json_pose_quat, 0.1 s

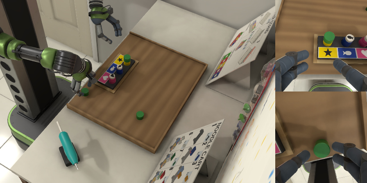R 362 -116 55, 0 0 -100, -18 -98 0, 37, tips 0 -28 146, 12 27 146, -12 27 146. L 347 140 135, 64 -5 -77, -8 -100 0, 42, tips 0 30 146, 12 -29 147, -12 -29 147. Base. Camera 962 -787 1201, -28 54 -80, 87 50 3
{"right": {"position": [0.362, -0.116, 0.055], "rotation": [0.002, -0.996, 0.089, 0.002], "gripper": 0.037, "thumb": [0.000, -0.028, 0.146], "index": [0.012, 0.027, 0.146], "middle": [-0.012, 0.027, 0.146]}, "left": {"position": [0.347, 0.140, 0.135], "rotation": [0.014, 0.939, -0.035, 0.342], "gripper": 0.042, "thumb": [0.000, 0.030, 0.146], "index": [0.012, -0.029, 0.147], "middle": [-0.012, -0.029, 0.147]}, "base": [0.000, 0.000, 0.000]}

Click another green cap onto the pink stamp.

{"right": {"position": [0.363, -0.116, 0.040], "rotation": [-0.001, -0.996, 0.086, 0.004], "gripper": 0.038, "thumb": [0.000, -0.027, 0.146], "index": [0.012, 0.026, 0.146], "middle": [-0.012, 0.026, 0.146]}, "left": {"position": [0.347, 0.140, 0.134], "gripper": 0.041, "thumb": [0.000, 0.029, 0.145], "middle": [-0.012, -0.030, 0.147]}}
